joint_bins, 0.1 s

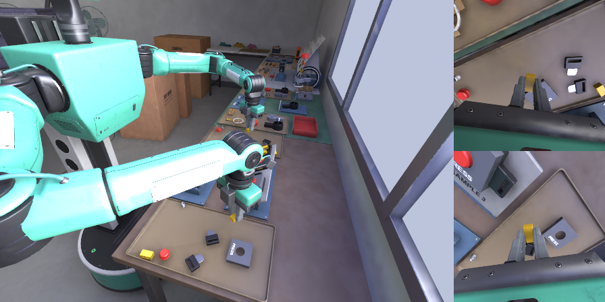R joints 85 38 -89 88 -94 88 -8, 652 -209 70, 0 0 -100, 85 -53 0, 14. L joints 80 55 -84 102 83 -89 105, 584 306 63, 0 0 -100, 85 -53 0, 14. Torso joints 565. Base. Camera 720 -558 521, -23 79 -57, 96 29 3

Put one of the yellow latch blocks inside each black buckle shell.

129 129 128 139 129 129 103 1 129 124 128 134 128 126 123 0 128 128 128 128
